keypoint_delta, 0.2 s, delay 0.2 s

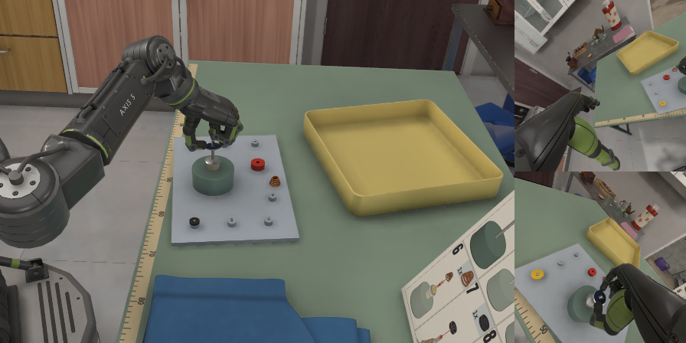R -56 587 872, 1 100 1, 93 -1 38, 13, tips 17 27 107, 18 65 108, 7 45 63, -10 42 56, -22 42 51. L -242 354 1132, 0 100 0, -93 0 -36, 96, tips 15 12 123, 21 -106 124, 4 -106 125, -13 -107 122, -28 -104 102. Base. Camera 674, 2 59 81, 100 -4 0

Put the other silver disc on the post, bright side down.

R499504500512500505489500496t500507496i502490495m500500500r500500500l500500500 L500500500500500501500500501
